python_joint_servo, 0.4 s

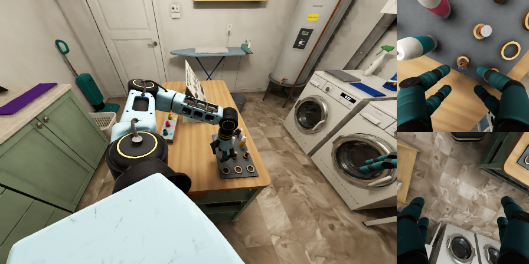R joints 108 12 -97 57 -74 97 135, 565 -70 287, 0 0 -100, 0 100 0, 112, tips 19 -66 131, 19 66 131, -19 66 131, -19 -66 131. L joints 79 81 -97 121 79 -76 133, 380 330 62, 0 0 -100, 2 -100 0, 38, tips 19 27 131, 19 -27 131, -19 -27 131, -19 26 131. Torso joints 752. Base. Head 59 45. Camera 96 71 594, 36 60 -71, 86 -52 0
right.servo_j([1.888, 0.210, -1.689, 0.999, -1.284, 1.697, 2.361])
right.gripper.move(0.112)
right.move_thumb(0.019, -0.066, 0.131)
right.move_index(0.019, 0.066, 0.131)
right.move_middle(-0.019, 0.066, 0.131)
right.move_ring(-0.019, -0.066, 0.131)
left.servo_j([1.383, 1.413, -1.694, 2.110, 1.383, -1.324, 2.317])
left.gripper.move(0.038)
left.move_thumb(0.019, 0.027, 0.131)
left.move_index(0.019, -0.027, 0.131)
left.move_middle(-0.019, -0.027, 0.131)
left.move_ring(-0.019, 0.026, 0.131)
torso.move(0.752)
base.move(0.000, 0.000, 0.000)
head.move(1.027, 0.793)

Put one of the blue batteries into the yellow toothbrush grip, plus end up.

right.servo_j([1.887, 0.210, -1.689, 0.998, -1.284, 1.696, 2.360])
left.servo_j([1.410, 1.408, -1.734, 2.109, 1.372, -1.310, 2.324])
left.move_index(0.019, -0.028, 0.131)
left.move_ring(-0.019, 0.027, 0.131)
